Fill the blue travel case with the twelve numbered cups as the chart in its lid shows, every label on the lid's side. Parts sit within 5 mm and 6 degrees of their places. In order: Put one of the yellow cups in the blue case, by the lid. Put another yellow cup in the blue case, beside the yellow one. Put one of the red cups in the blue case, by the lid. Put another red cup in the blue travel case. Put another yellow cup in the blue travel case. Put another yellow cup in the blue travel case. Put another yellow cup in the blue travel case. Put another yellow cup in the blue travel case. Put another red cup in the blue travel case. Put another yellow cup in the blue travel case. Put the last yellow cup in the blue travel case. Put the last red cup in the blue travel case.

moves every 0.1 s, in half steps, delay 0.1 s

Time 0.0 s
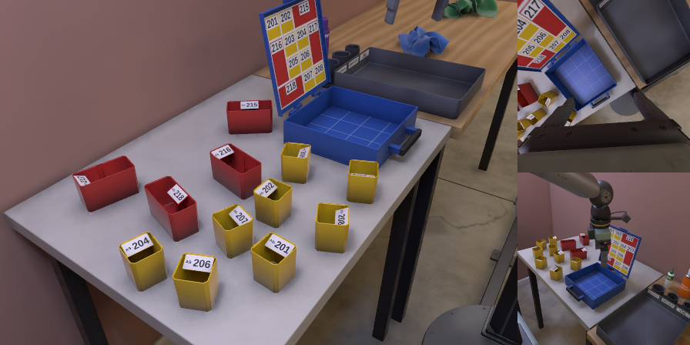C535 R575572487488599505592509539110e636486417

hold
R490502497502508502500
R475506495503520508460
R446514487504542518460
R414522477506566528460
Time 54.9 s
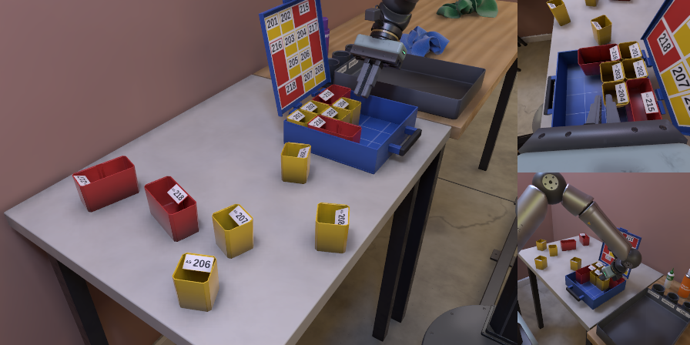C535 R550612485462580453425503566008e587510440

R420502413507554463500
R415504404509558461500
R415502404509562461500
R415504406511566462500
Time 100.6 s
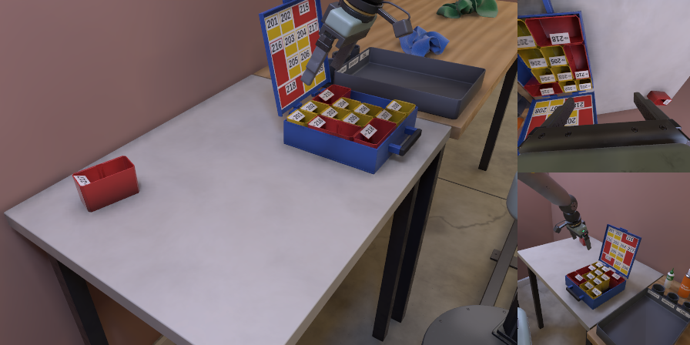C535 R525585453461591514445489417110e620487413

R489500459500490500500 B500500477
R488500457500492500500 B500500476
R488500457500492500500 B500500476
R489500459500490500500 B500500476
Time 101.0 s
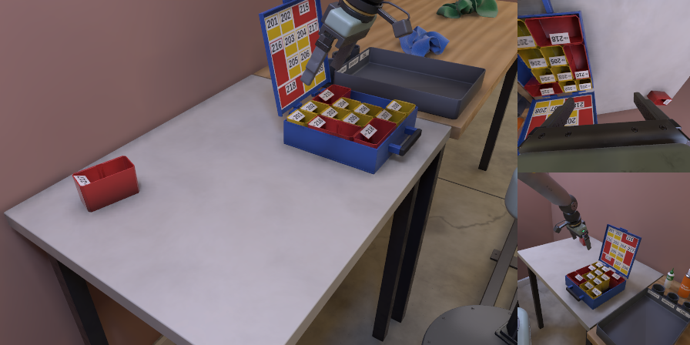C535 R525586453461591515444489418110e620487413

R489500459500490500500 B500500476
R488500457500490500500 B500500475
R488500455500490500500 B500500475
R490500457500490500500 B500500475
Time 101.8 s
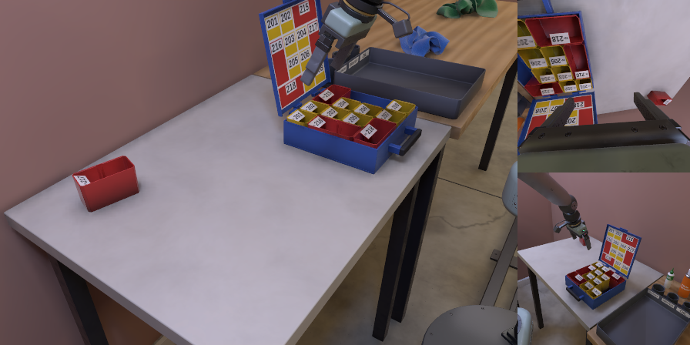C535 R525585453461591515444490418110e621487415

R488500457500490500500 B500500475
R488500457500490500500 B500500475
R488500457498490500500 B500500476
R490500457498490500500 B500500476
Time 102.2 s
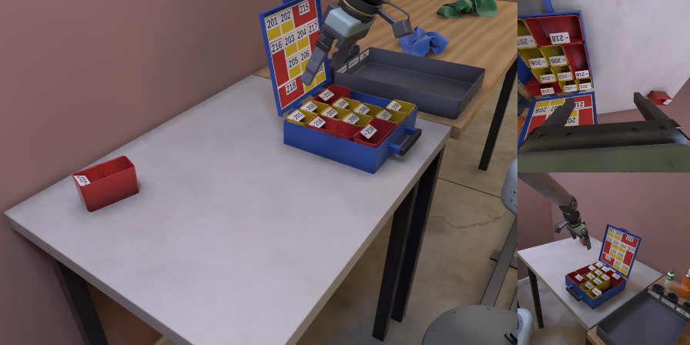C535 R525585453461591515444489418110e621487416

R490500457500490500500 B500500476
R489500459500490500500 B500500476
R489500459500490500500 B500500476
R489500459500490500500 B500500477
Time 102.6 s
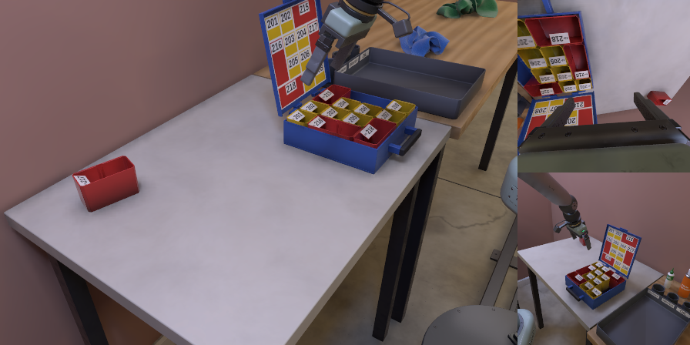C535 R525586453461591515445489417110e622487417

R491500459500490500500 B500500478
R491500463500492500500 B500500478
R489500463500492500500 B500500478
R489500463500492500500 B500500478
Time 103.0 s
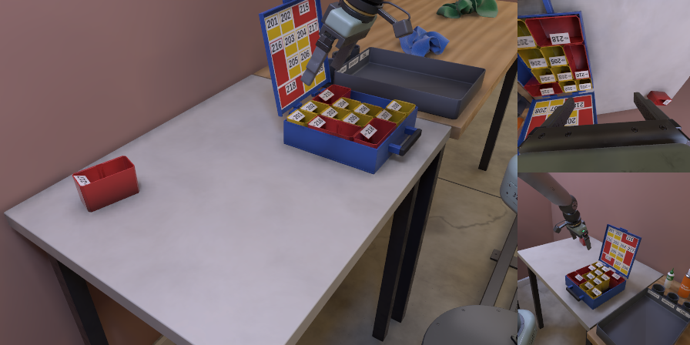C535 R525585453461591515445489417110e622487418

R489500463500492500500 B500500479
R491500465500492500500 B500500480
R491500465500492500500 B500500480
R492500467500492500500 B500500481
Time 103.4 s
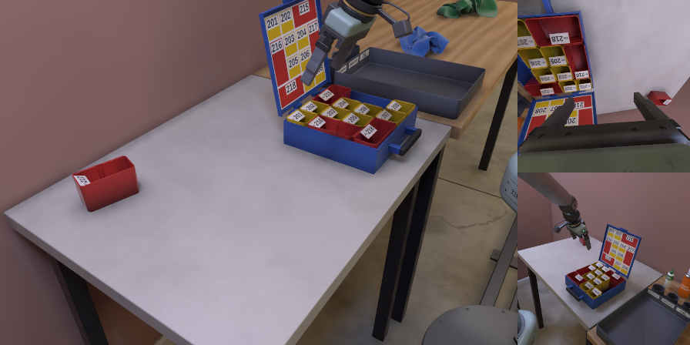C535 R525586453461591515444489418110e622487419

R492500467500492500500 B500500482
R492500469500492500500 B500500482
R492500471500492500500 B500500482
R492500473500494500500 B500500483
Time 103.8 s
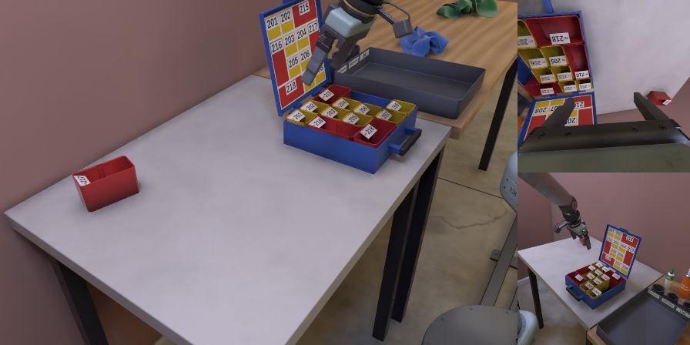C535 R525586453461591515445490417110e622487420

R492500473500494500500 B500500485
R493500475500494500500 B500500486
R493500477500494500500 B500500486
R493500477500494500500 B500500486
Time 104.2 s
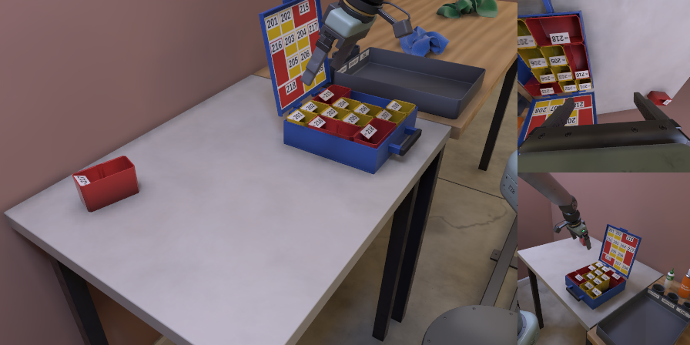C535 R525585453461591515445490417110e622487420

R493500477 B500500487
R495500478500496500500 B500500489
R496500482498496500500 B500500490
R496500484498496500500 B500500490
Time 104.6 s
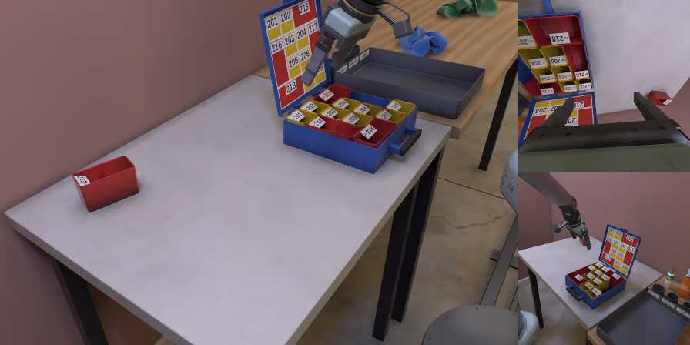C535 R525585453461591515444489418110e623487420

R496500484500496500500 B500500491
R496500486500496500500 B500500492
R496500488 B500500493
R496500488500498500500 B500500494
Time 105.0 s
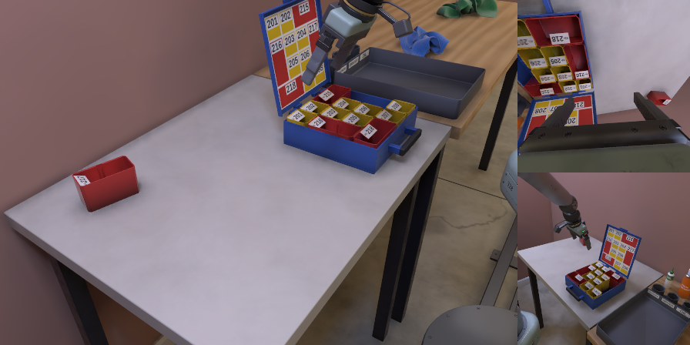C535 R525585453461591514444489418110e623487421

R497500490 B500500495
R497500492500498500500 B500500495
B500500496
R499500496
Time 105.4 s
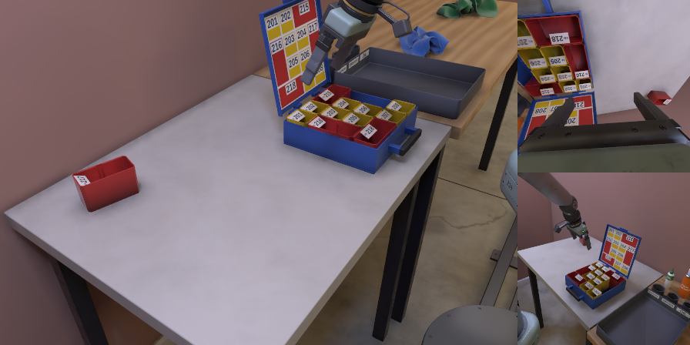C535 R525585453461591515444489418110e623487421

B500500499
R500500498
hold
R500500500500498500500
hold
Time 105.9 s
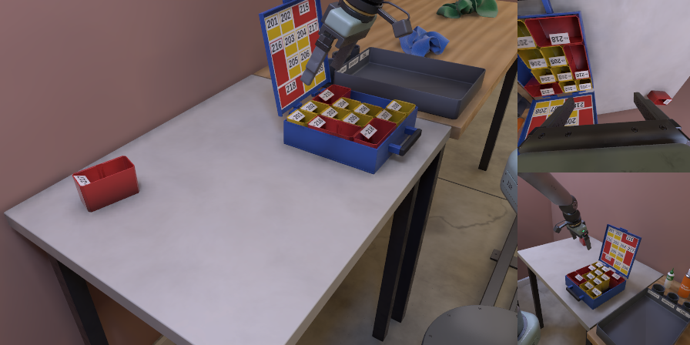C535 R525585453461591515444489418110e623487421

hold
R485504496494508503500
R466510490487516508460
R435520484476530515460
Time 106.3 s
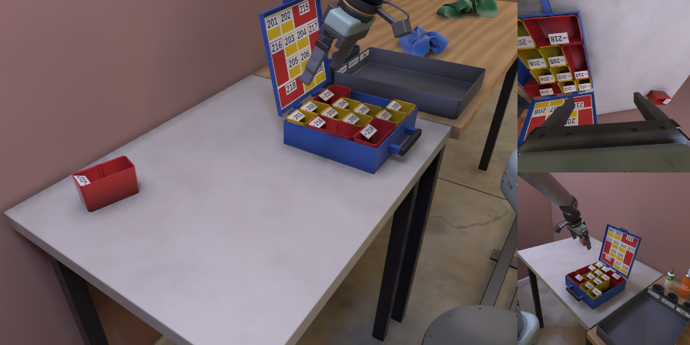C535 R523586452460591513442486420110e620487421

R411526479464542521460
R394530473456550520460
R389530470450552519460
R387532468447552513483
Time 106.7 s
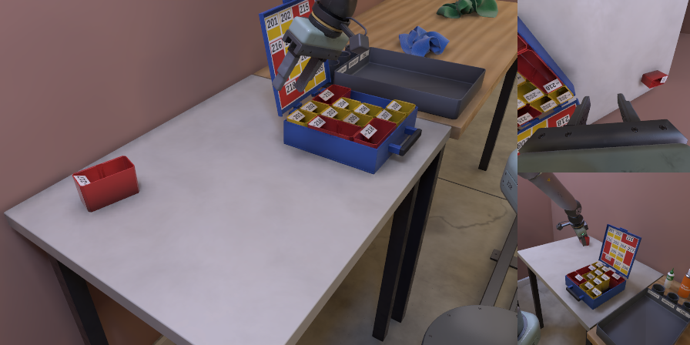C535 R503592447450587503424458451023e602493424

R387534470444552507500
R385534468442550505500
R385532470442548505500
R387530470442548501500
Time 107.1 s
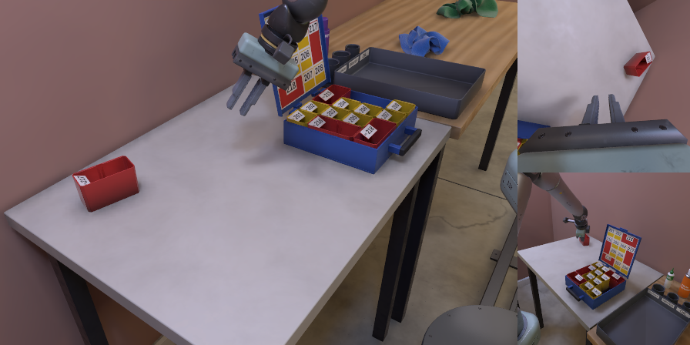C535 R478599441444582488417444504018e582505428

R387532468441548494500
R387534468440548486500
R389536468441546479500
R395538469445544477500
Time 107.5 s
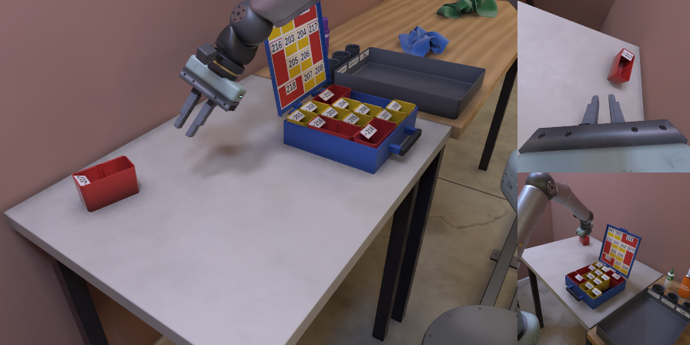C535 R453607434443578473425464555018e562524428

R403538468453538476500
R430530475467526482500
R460520485483516490500
R483506494492508497500
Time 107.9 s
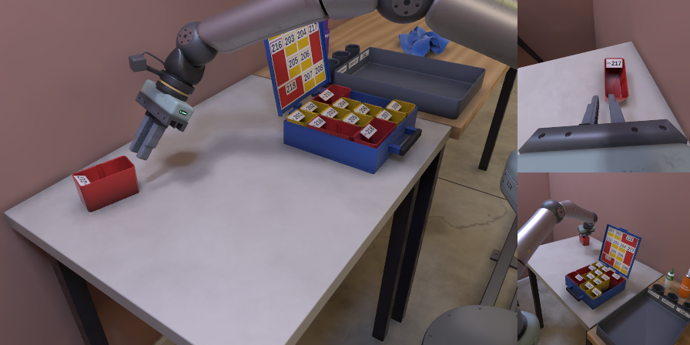C535 R435614428448577463438496579018e550547428

hold
hold
R487518490
R473538481
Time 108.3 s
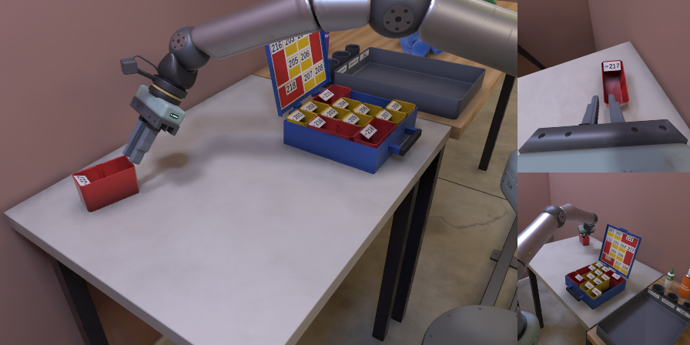C535 R434615428447576463440498580018e549550428

R471544480
R478534483500500500500
R487522490
R491510495
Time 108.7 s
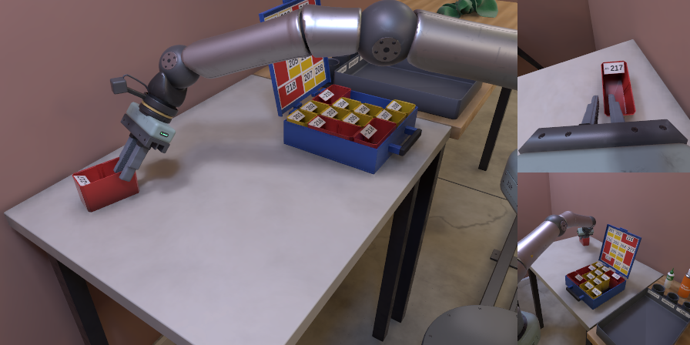C535 R428624424448577462440498580018e546562428

hold
hold
hold
R500500500500500500482
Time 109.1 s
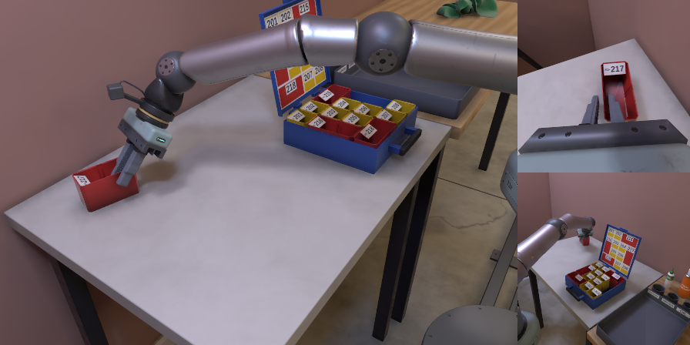C535 R428624423448577463440498580018e546563428

hold
hold
hold
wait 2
R500484500
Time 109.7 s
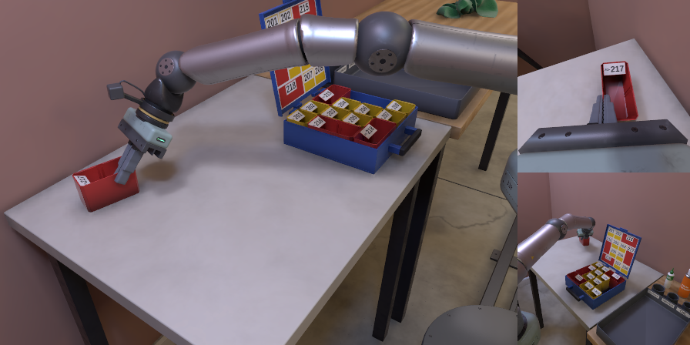C535 R428624423448577463440498580001e546563428

R502464500500502500500
R508434501500512500500
R517416504500526500500
R529420506500544500500
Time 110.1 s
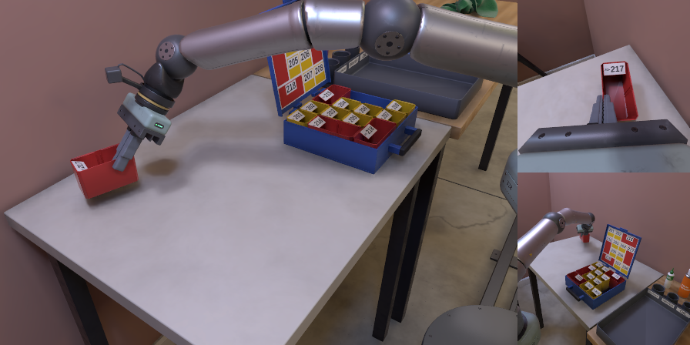C535 R429611424444576468448498585001e549549424

R541442509500562498500
R546470512502572498500
R546496514502574500500
R534510514500558500500
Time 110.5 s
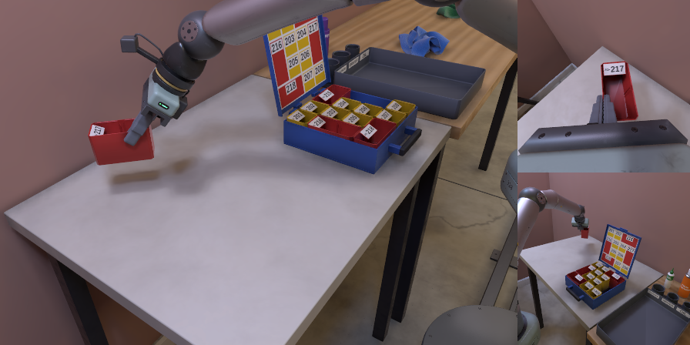C535 R439604426436577499496498600001e559529405

R519510510500538500500
R507506507502520500500
R502504500
hold
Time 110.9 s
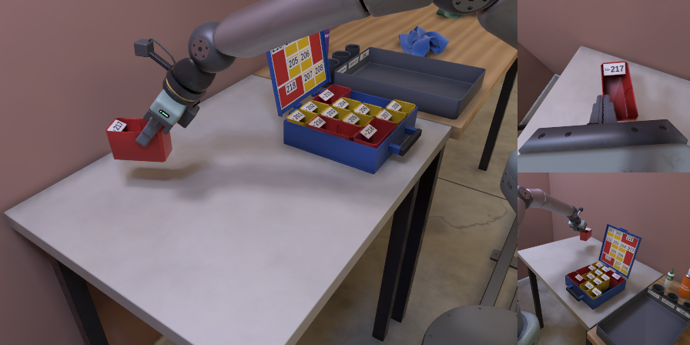C535 R442605428436577511514498599001e561530397

R500502500
hold
hold
R500508500
R500518500
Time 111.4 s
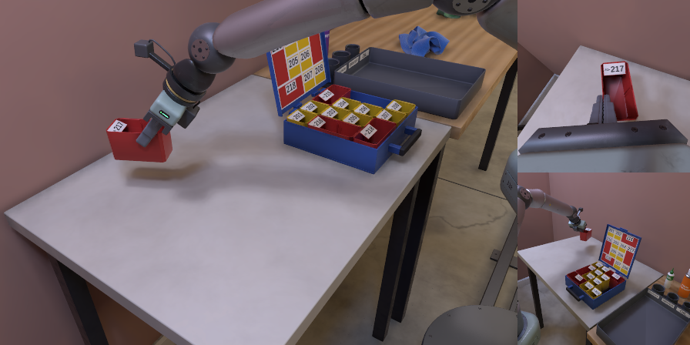C535 R442606428437577511514498599001e561530397

R500536500
R500552500
R500560502
R500558500
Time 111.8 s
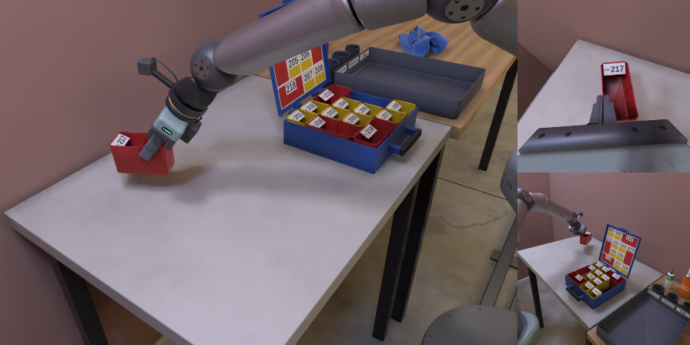C535 R442616428437577511514498599001e558534398

R500548500
R500536500
R500520500
R500508500500500502510
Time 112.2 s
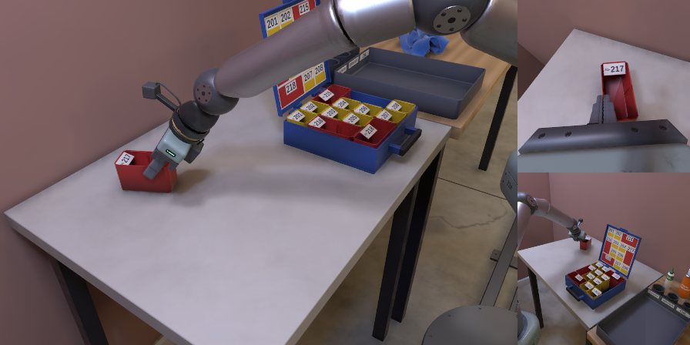C535 R442624428437577511514498599001e556537399

R500504500500500500508
hold
hold
hold
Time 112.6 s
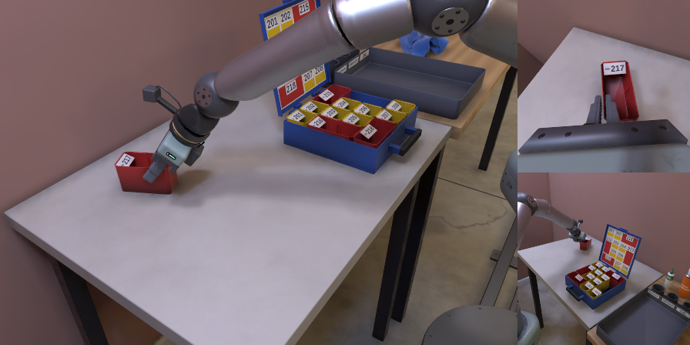C535 R442625428437577510514498599008e556538399

hold
R510488499
R522474497502498500500
R536454495508490499500
R544446494515478494500
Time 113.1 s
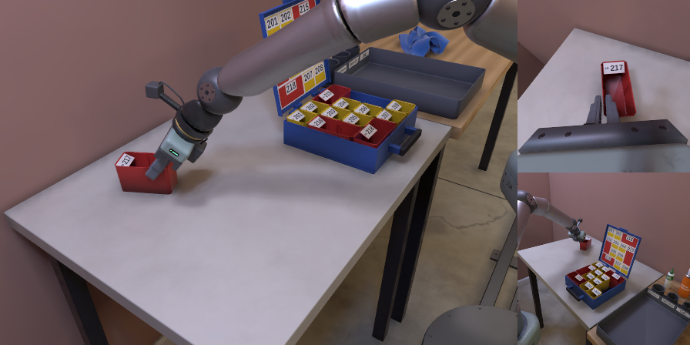C535 R445621427437577511512496599008e560531399

R534456500531458488500
R519476504544438482507
R505490507550428483500
R499494510551422487500
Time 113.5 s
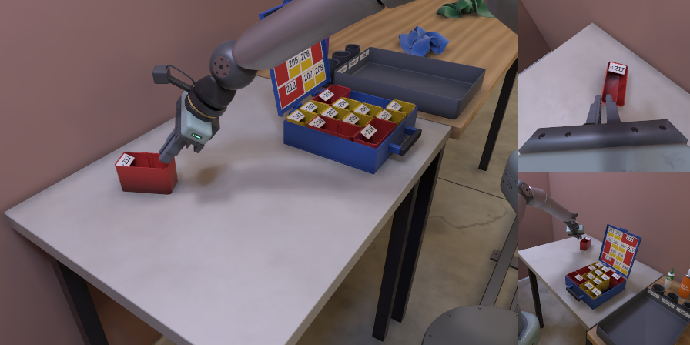C535 R451613427441580508475471592015e564524403

R495498509553420491500
R493498511554418495500
R493498509554418495500
R495498511554418495500
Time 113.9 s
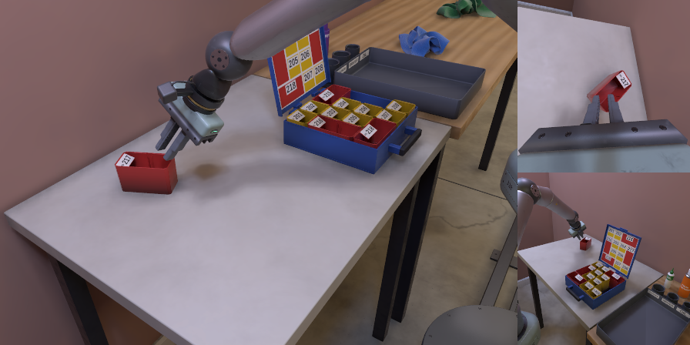C535 R450612429441581505428445543015e563523412

R495498507554418497500
R495496509552418497500
R495496509552418497500
R495498509552416497500
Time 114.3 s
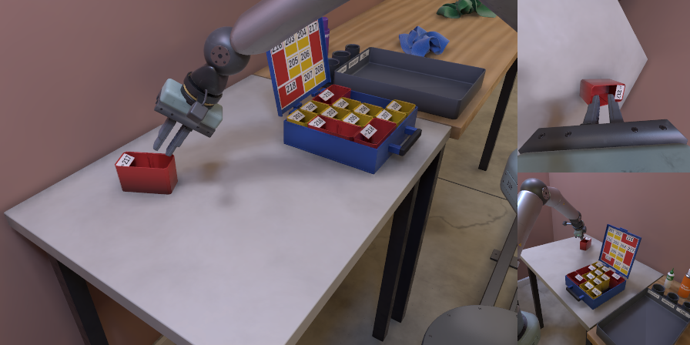C535 R449611431442581501422444471015e563523422

R497502508549414486500
R499506508545416474500
R499512506538418469500
R499518506528426470500
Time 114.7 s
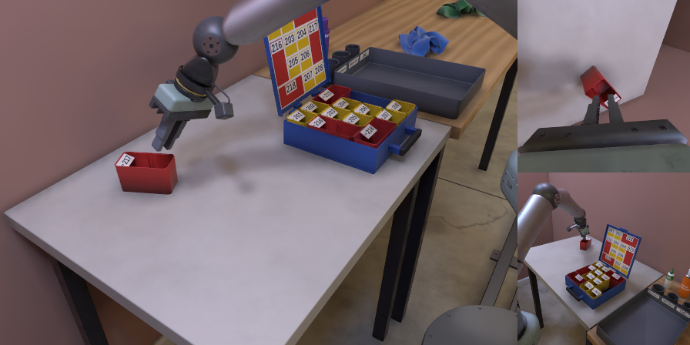C535 R448612433454589497456474414015e559530431

R501518506517448478500
R500512502508470485500
R500504500503486494500
hold
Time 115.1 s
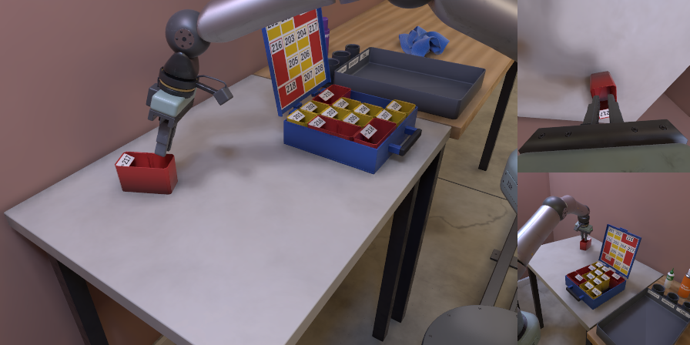C535 R448615434469595494486489402015e554539433

hold
hold
hold
hold
R494520497
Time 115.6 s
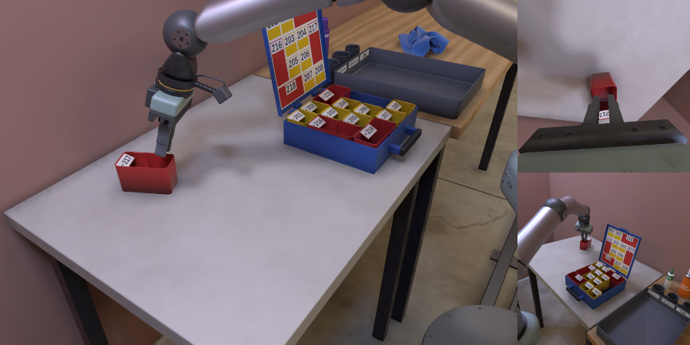C535 R448615434469595494486489402015e554539433

R488538498
R486542498
R490532497
R494520497
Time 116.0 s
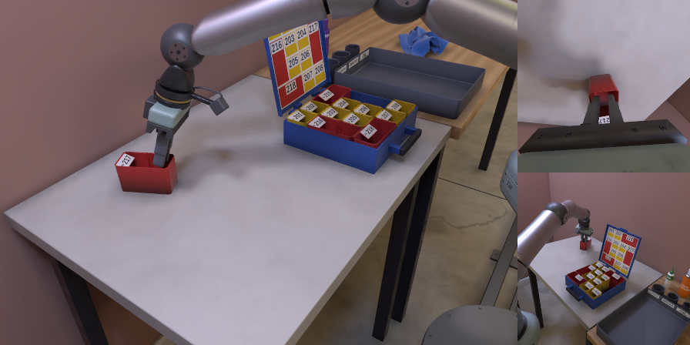C535 R446622433470595494486489402015e551545432

R496510501502500500515
R498502500
hold
hold
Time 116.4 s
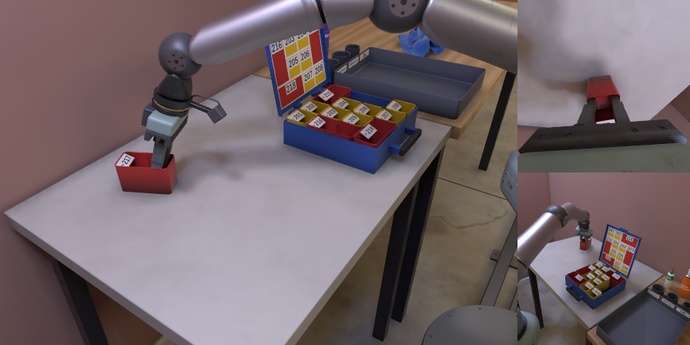C535 R445624433470595494486490401028e551547432

hold
hold
R500486502
R502466502
R516434498500502500500
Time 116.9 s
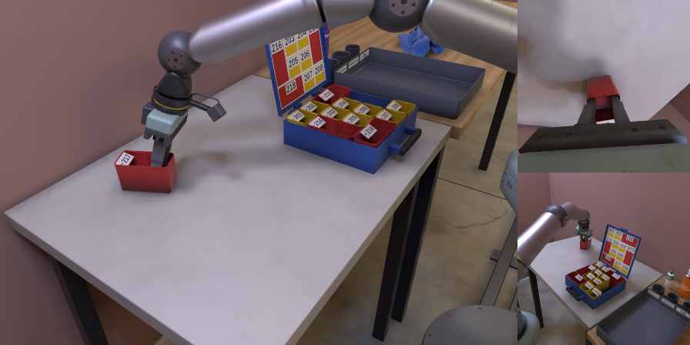C535 R445621433470595494486490401028e551545432

R536414497500504500500
R568414497500508500500
R595432500500510500500
R612460506500510500500
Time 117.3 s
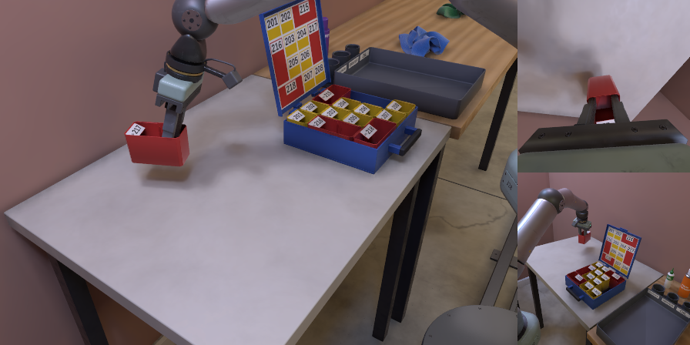C535 R459604433469595496481490402028e564523431

R621486513500512498500
R622498521500512498500
R620500525498512498500
R617500535500512498500
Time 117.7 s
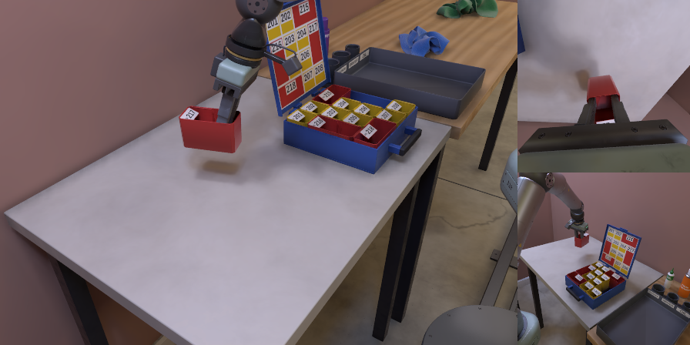C535 R486602437469595498472489405028e584504431

R614500542500512500500
R613500546500512500500
R610502554500512498500
R606502559500512498500
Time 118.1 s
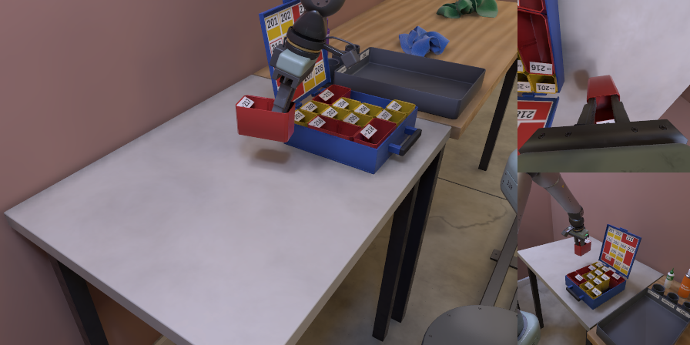C535 R510602447468595501463489408028e601494431

R603500563500512498500
R601500568500512498500
R598500572500512498500
R594500575500512500500
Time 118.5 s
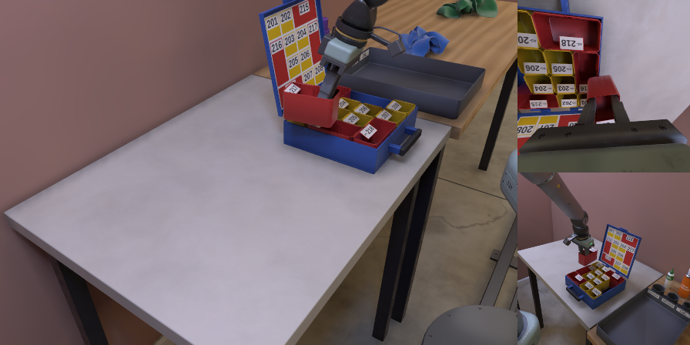C535 R533602462469595504455489411028e616489431

R591500577500512500500
R589502581500514498500
R587504584500514498500
R579510579500512500500
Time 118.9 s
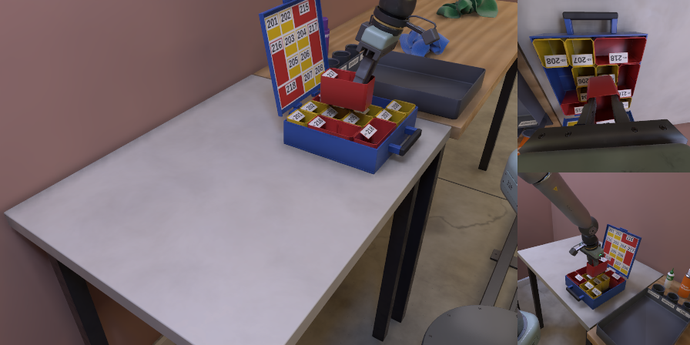C535 R553602479470595507446489416028e624487432

R567516570502510500500
R547516548
R526510529500504500500
R510506513
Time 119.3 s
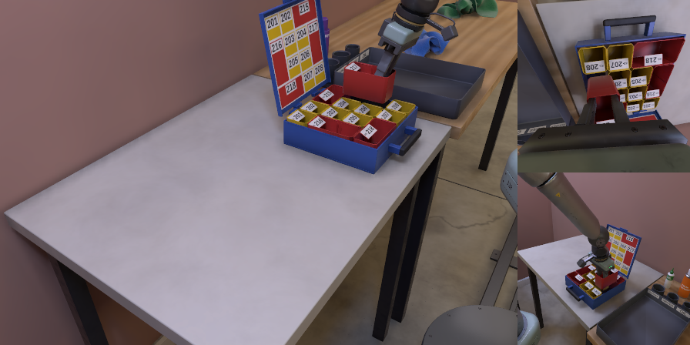C535 R564605491470595508442489419028e625488435

R502502504
hold
hold
hold
R498508498502500498500
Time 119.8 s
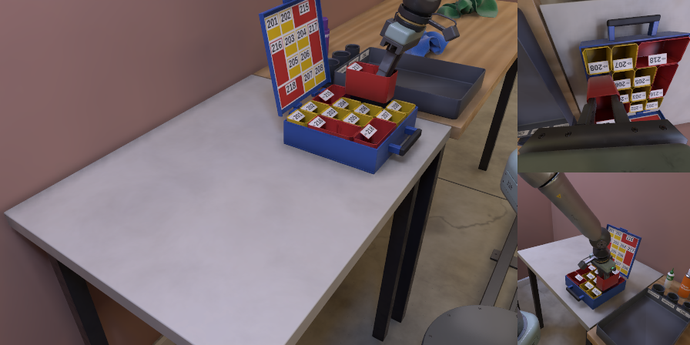C535 R564605491470595509442489419028e625488435

R496518499
R498534500
R500546500
R500552500
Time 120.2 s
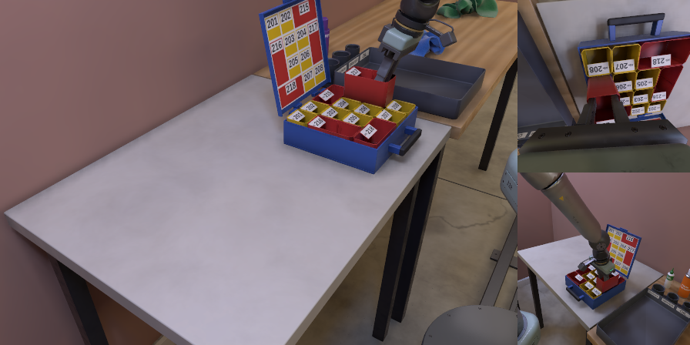C535 R564611491471595509442490419028e621489440

R500552500
R500544500
R500534500
R500520500
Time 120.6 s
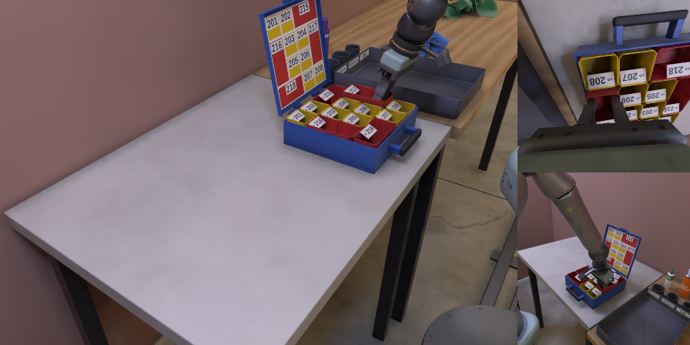C535 R563621491471595509442490419028e617492447

R500508500
R500502498
hold
R500502500500500500492
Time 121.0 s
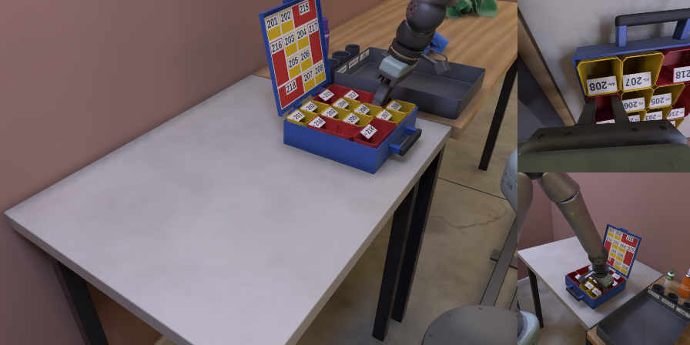C535 R563623491471595509442490419028e616493448

hold
hold
hold
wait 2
R504484498
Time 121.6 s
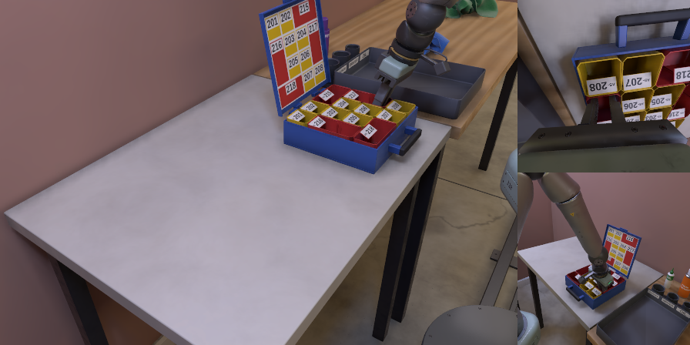C535 R563623491471595509442490419020e616493448

R510468497
R513450492
R510438487
R488440473500500502500
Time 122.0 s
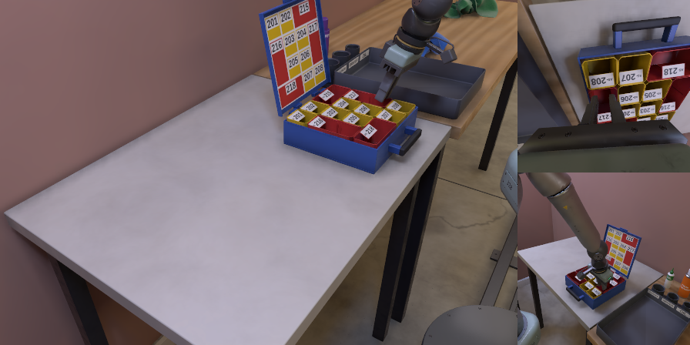C535 R566613489471595509442490419020e622489439

R465450460501500504540
R441452447501500506540
R427448435501500506540
R422446429503500506540
